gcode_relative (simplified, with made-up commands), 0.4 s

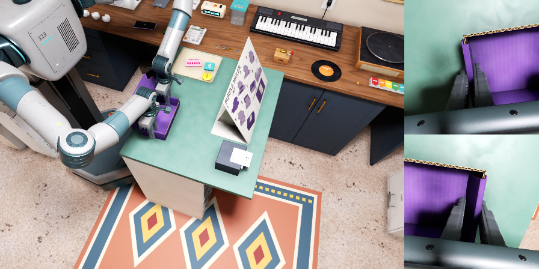R 516 -47 23, 1 -8 -100, 15 -98 8, 23. L 484 155 19, 0 0 -100, 16 -99 0, 9. Base. Camera 982 -524 1101, -21 46 -86, 91 42 1

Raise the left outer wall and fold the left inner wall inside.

T1 G91 G1 X0.1 Y-2.8 Z2.1 A3.5 B0.3 C0.0 S14.5
T2 G91 G1 X0.0 Y0.0 Z0.0 A0.0 B0.0 C0.0 S0.0
